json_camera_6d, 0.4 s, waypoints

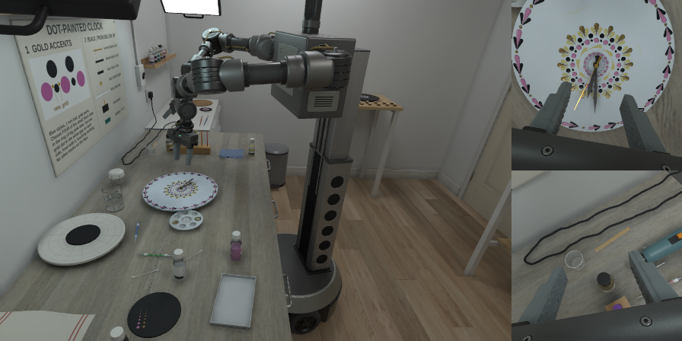R -444 -291 1545, -71 51 49, 28 -43 86, 70. L -294 -44 1206, -15 90 40, -81 -34 47, 56. Base. Camera 1436, 5 -89 -46
{"right": {"position": [-0.444, -0.291, 1.545], "rotation": [-0.644, -0.748, -0.162, 0.282, -0.429, 0.858], "gripper": 0.070}, "left": {"position": [-0.294, -0.044, 1.206], "rotation": [-0.562, 0.253, -0.787, -0.813, -0.343, 0.470], "gripper": 0.056}, "base": [0.000, 0.000, 0.000]}

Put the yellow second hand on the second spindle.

{"right": {"position": [-0.445, -0.290, 1.545], "rotation": [-0.643, -0.748, -0.162, 0.282, -0.428, 0.859], "gripper": 0.070}, "left": {"position": [-0.280, -0.091, 1.187], "rotation": [-0.619, 0.013, -0.785, -0.739, -0.349, 0.577], "gripper": 0.073}, "base": [0.000, 0.000, 0.000]}
